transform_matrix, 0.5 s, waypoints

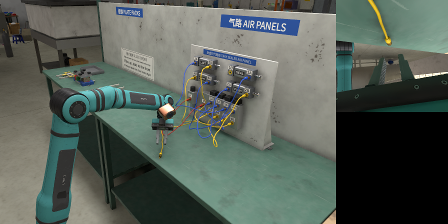R 602 203 918, -28 -73 -63, 93 -36 0, 28. Base. Camera 318 -902 1597, 25 88 -41, 96 -28 0
matrix: 0.226 0.934 -0.278 0.602 0.585 -0.358 -0.727 0.203 -0.779 0.001 -0.627 0.918; gripper: 0.028
base: 0.000 0.000 0.000

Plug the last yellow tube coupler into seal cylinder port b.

matrix: 0.232 0.929 -0.288 0.593 0.587 -0.370 -0.720 0.185 -0.775 -0.002 -0.631 0.866
